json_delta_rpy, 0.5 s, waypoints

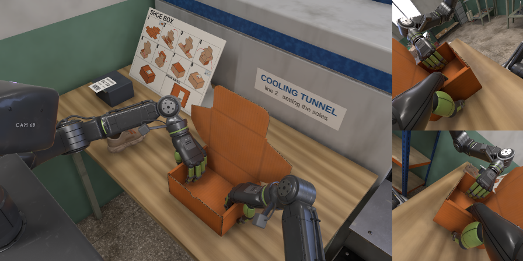R 464 -84 19, -10 6 -99, -2 100 7, 8, tips 15 37 123, 21 59 125, 4 61 125, -12 61 121, -28 63 109. L 466 112 18, -10 -3 -99, 9 100 -4, 3, tips 18 -38 124, 20 -56 125, 4 -56 124, -13 -55 121, -28 -55 109. Base. Camera 49 -343 770, 53 52 -67, 70 -71 0

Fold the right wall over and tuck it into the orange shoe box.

{"right": {"position": {"x": -0.8, "y": 0.4, "z": -1.2}, "rotation": {"roll": 0.3, "pitch": 0.4, "yaw": -0.2}, "grip": 0.13, "thumb": {"thumb_x": -0.1, "thumb_y": -3.3, "thumb_z": 0.3}, "index": {"index_x": 0.0, "index_y": 2.6, "index_z": 0.0}, "middle": {"middle_x": 0.0, "middle_y": 2.0, "middle_z": 0.0}, "ring": {"ring_x": 0.0, "ring_y": 3.0, "ring_z": 0.0}, "little": {"little_x": 0.0, "little_y": 3.0, "little_z": 0.0}}, "left": {"position": {"x": 0.2, "y": -0.6, "z": -1.0}, "rotation": {"roll": 0.0, "pitch": 0.0, "yaw": -0.1}, "grip": 0.07, "thumb": {"thumb_x": 0.0, "thumb_y": 2.5, "thumb_z": 0.1}, "index": {"index_x": 0.0, "index_y": -3.2, "index_z": 0.1}, "middle": {"middle_x": -0.2, "middle_y": -3.0, "middle_z": -0.1}, "ring": {"ring_x": -0.1, "ring_y": -2.9, "ring_z": 0.3}, "little": {"little_x": 0.0, "little_y": -3.0, "little_z": 0.0}}, "base": {"forward": 0.0, "left": 0.1, "turn_left": 0.0}}
